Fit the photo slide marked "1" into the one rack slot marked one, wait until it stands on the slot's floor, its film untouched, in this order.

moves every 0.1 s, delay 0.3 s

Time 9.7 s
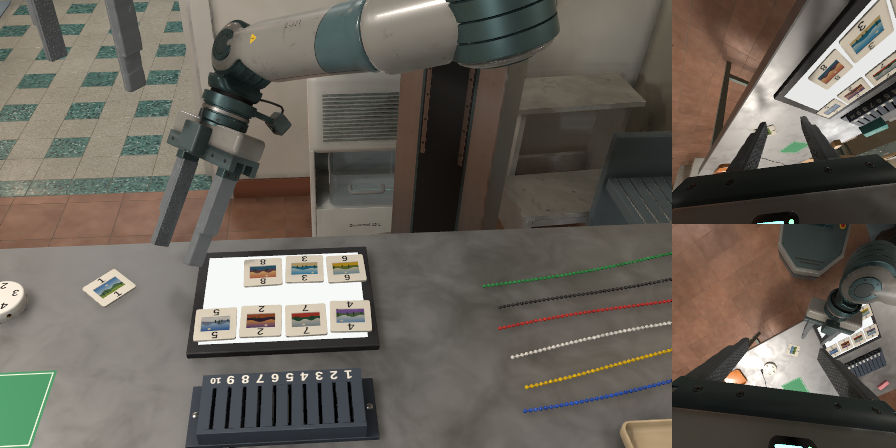C540 R428591430500600500583500444128e402537510 L447645408464577448573488433061e538560402

L490497497500499502500
L477496494500499504500
L463493492500499506500e484505509
L456492490500498508500e481507511
L456495490500498510500e481511511
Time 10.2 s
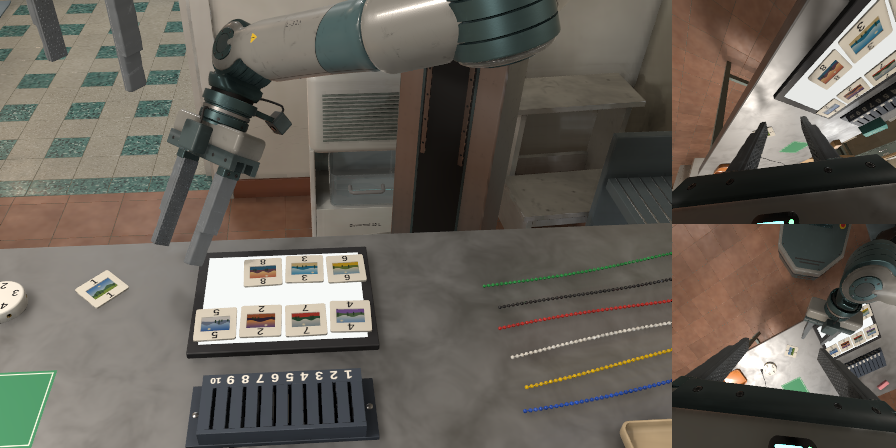C540 R428591430500600500583500444128e402537510 L446644408464577448574489433061e537560403

L461500491500498510500
L473506494499499508500
L484510496
L493509498499500503500
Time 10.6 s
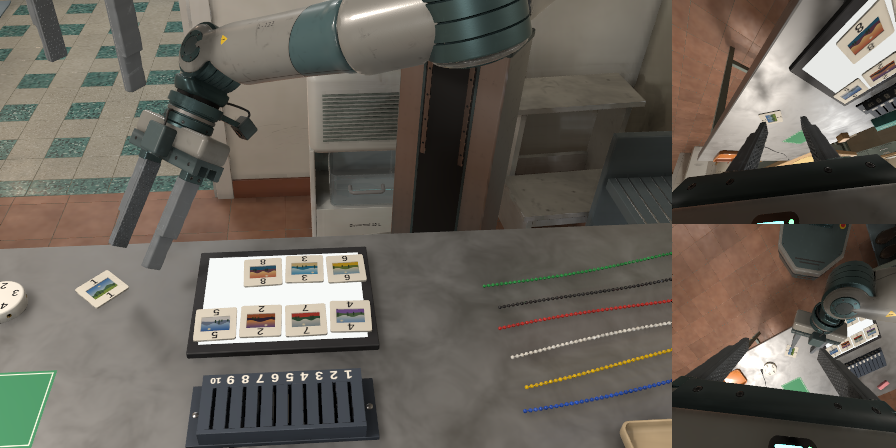C540 R428591430500600500583500444128e402537510 L431643404458574447576496435061e531563406

hold
hold
hold
hold
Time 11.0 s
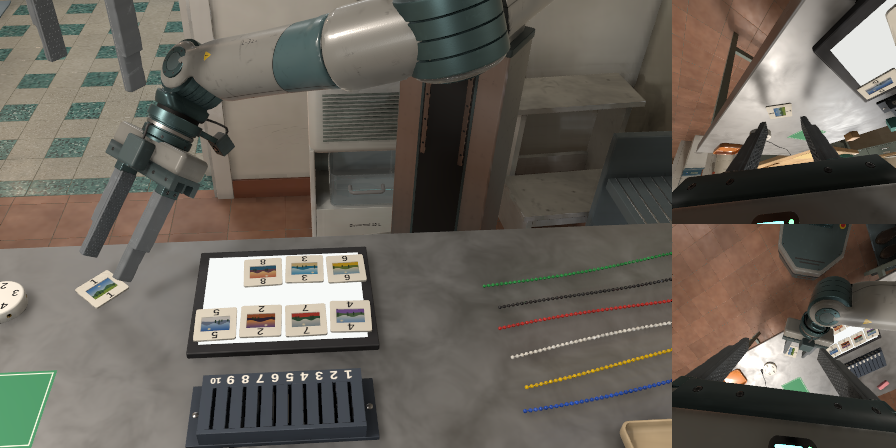C540 R428591430500600500583500444128e402537510 L425646403455571446576499435061e529567408

hold
L501503502
L501507504
L501510504500501500500
L500511503
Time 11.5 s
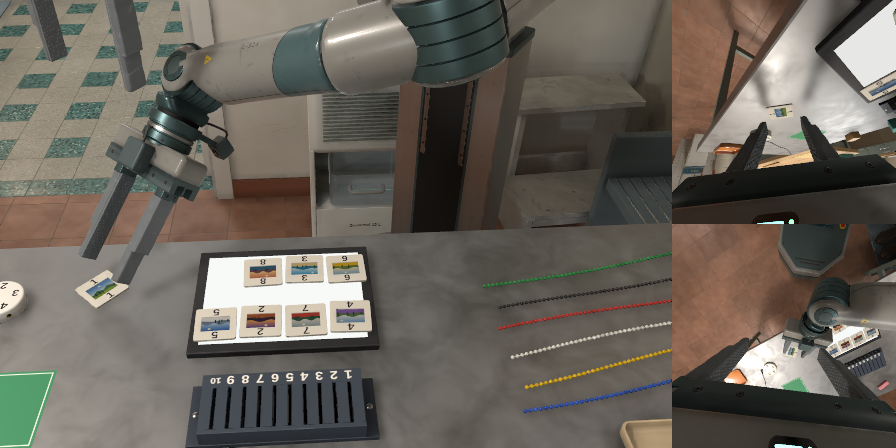C540 R428591430500600500583500444128e402537510 L425646403454571446576500435061e529567408

L501510502
L501509502
L501506501
L501504500
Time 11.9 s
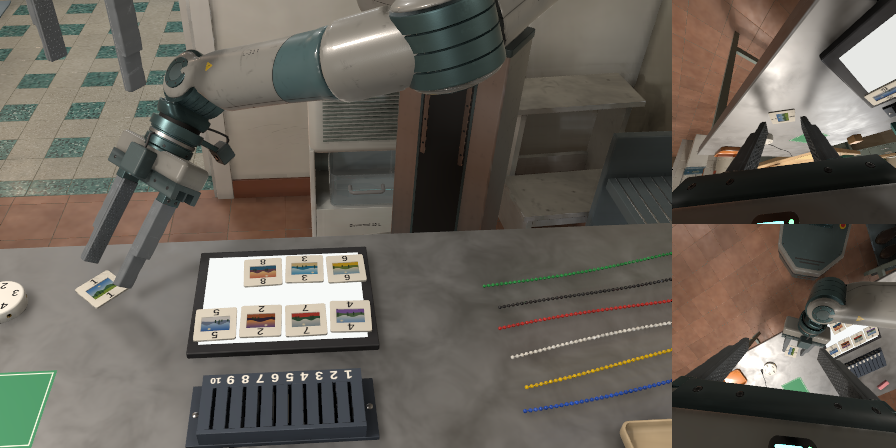C540 R428591430500600500583500444128e402537510 L425650404454571446576500435061e528570408

hold
hold
hold
L502499500500500500494
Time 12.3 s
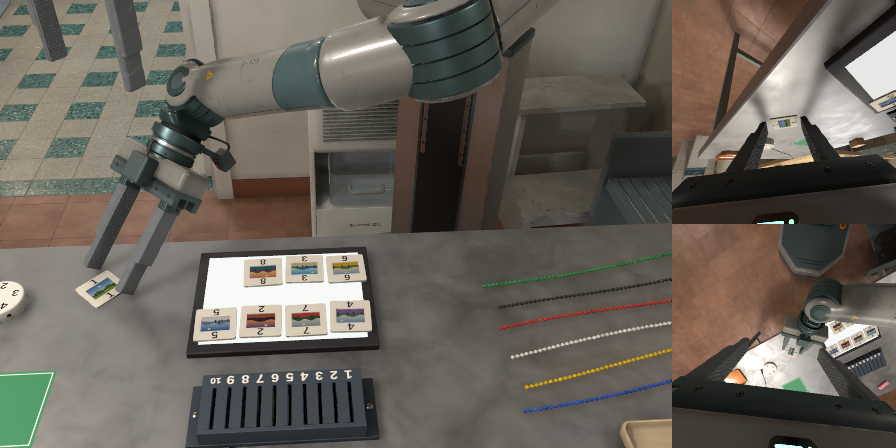C540 R428591430500600500583500444128e402537510 L425652404454571446576500435061e528572408

hold
hold
L501499500500500500494
hold
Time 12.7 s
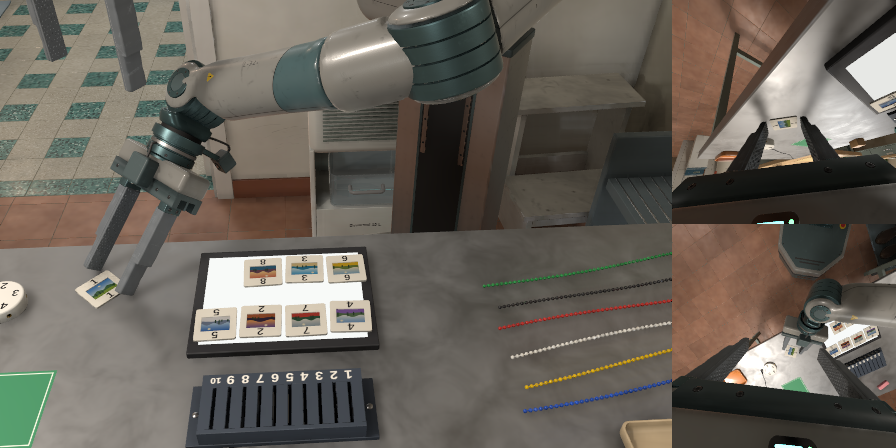C540 R428591430500600500583500444128e402537510 L425652404454571447576500435056e528572408

L501499500500500500494
hold
hold
hold
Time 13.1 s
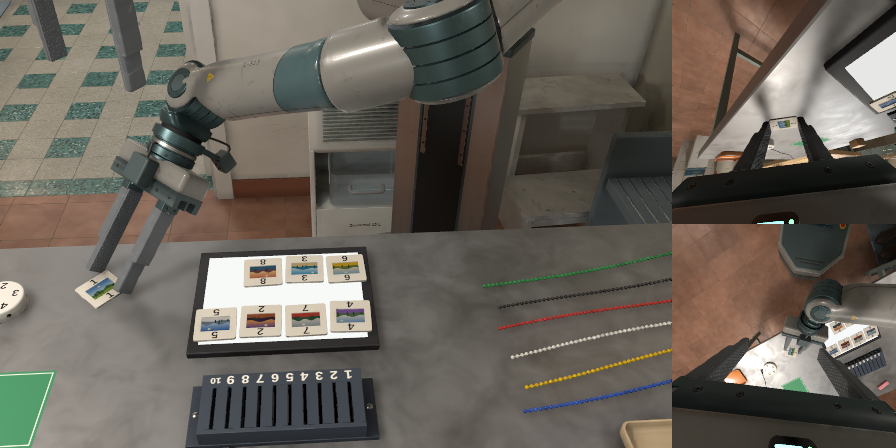C540 R428591430500600500583500444128e402537510 L425652404454571447576500435049e528572408

hold
L509492499e507493495
L519484497501499501500e514486490
L532473492504496504500
L541467488509493508500
L545467484514488512500
L544471482518484516500e559500472
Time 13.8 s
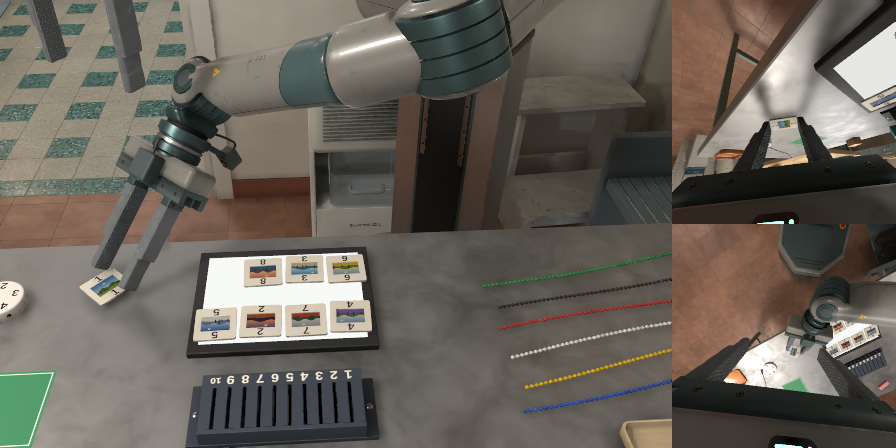C540 R428591430500600500583500444128e402537510 L429648403454571447577502436049e532568405

L541475481520482517500e560504475
L539478481521481518500e560507478
L538480481522481517500e561511482
L538480480523481517500e562511485
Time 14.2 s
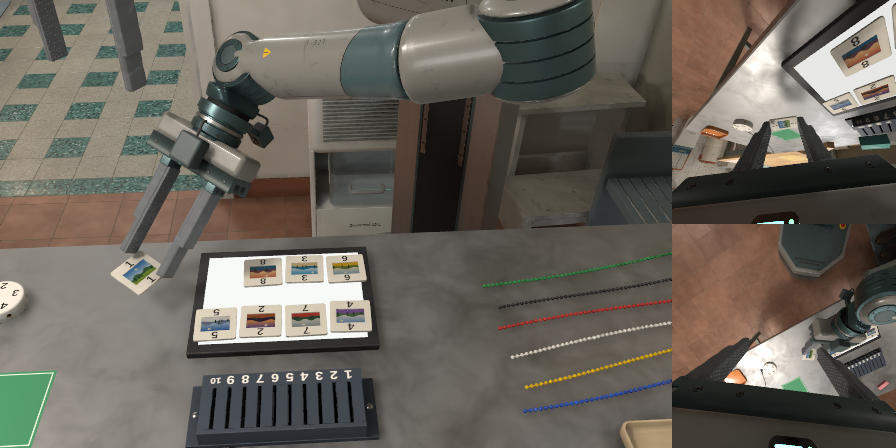C540 R428591430500600500583500444128e402536510 L444638397450572452583526451049e552566395

L538481478523481516500e559509489
L538483478523481516500e559509492
L538485477523481515500
L537486477524480514500
